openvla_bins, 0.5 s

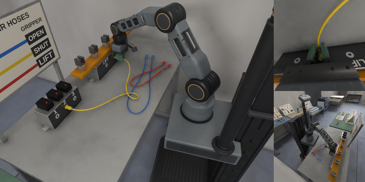R -95 -198 1173, -2 71 70, -42 63 -65, 14. Base. Camera 1551, -4 -74 -68

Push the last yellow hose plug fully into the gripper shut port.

118 125 132 128 128 128 1 128 128 128
